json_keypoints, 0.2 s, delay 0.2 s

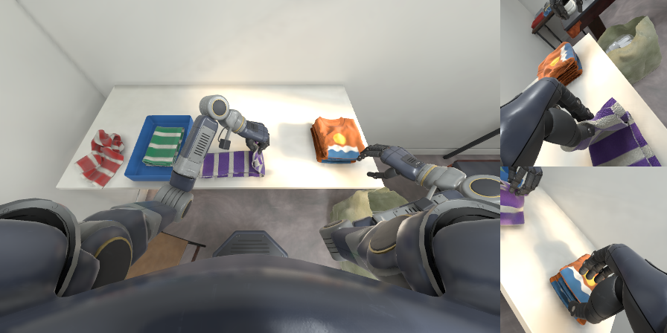R 359 -388 177, 32 19 -93, 81 46 37, 44, tips 15 17 125, 21 76 125, 4 76 126, -13 77 122, -28 79 109. L 448 -34 136, 0 -10 -100, 0 100 -10, 4, tips 14 -32 126, 22 -50 125, 5 -53 127, -12 -48 122, -28 -49 109. Base. Head 0 62. Camera 97 -1 666, 47 0 -88, 0 -100 0
{"right": {"points": [320.3, -410.7, 288.3, 333.0, -403.2, 165.0, 384.8, -373.5, 188.9], "thumb": [15.0, 17.0, 124.7], "index": [20.7, 76.3, 125.4], "middle": [3.9, 76.3, 125.8], "ring": [-12.7, 76.9, 121.8], "little": [-27.8, 78.8, 109.4]}, "left": {"points": [447.9, -22.0, 255.2, 448.3, -21.5, 134.6, 448.3, -45.8, 137.0], "thumb": [13.6, -31.8, 125.8], "index": [22.2, -49.6, 125.3], "middle": [4.6, -52.9, 127.3], "ring": [-12.4, -48.1, 121.8], "little": [-27.9, -49.3, 109.2]}, "base": [0.0, 0.0, 0.000], "head": [-0.001, 1.081]}

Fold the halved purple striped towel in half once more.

{"right": {"points": [320.3, -410.6, 288.4, 332.9, -403.1, 165.0, 384.9, -373.4, 189.0], "middle": [3.8, 75.9, 126.2]}, "left": {"points": [448.4, 26.1, 254.9, 448.8, 19.5, 134.7, 448.9, -0.3, 137.4], "thumb": [17.0, -56.5, 117.6], "index": [20.0, -40.0, 121.4], "middle": [4.9, -44.2, 123.1], "ring": [-12.2, -47.4, 121.2], "little": [-27.7, -50.0, 109.2]}}
